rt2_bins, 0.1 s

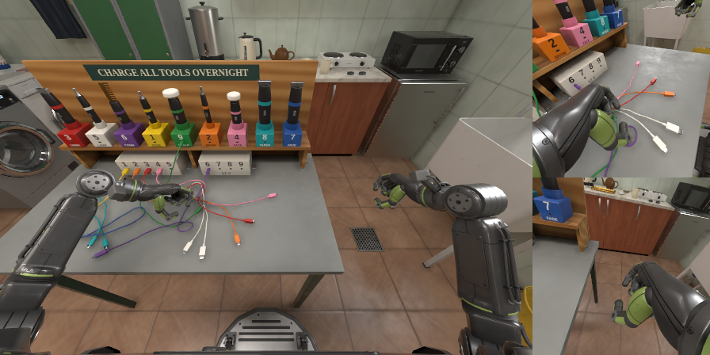R 447 -338 114, 17 42 -89, 96 -28 5, 17, tips 17 25 107, 17 69 107, 6 44 74, -10 40 66, -21 39 60. L 413 260 77, -25 -39 -89, -80 60 -4, 16, tips 17 -25 106, 17 -69 108, 6 -43 74, -10 -40 66, -21 -39 59. Base. Head 0 46. Camera 102 0 556, 70 0 -72, 0 -100 0

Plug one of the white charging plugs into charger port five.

0 128 128 128 128 128 128 209 128 128 128 128 128 128 128 128 128 128 128 128 128 128 128 125 124 128 126 128 113 211 128 128 128 128 128 128 128 128 128 128 128 128 128 128 128 128 128 128 128 128
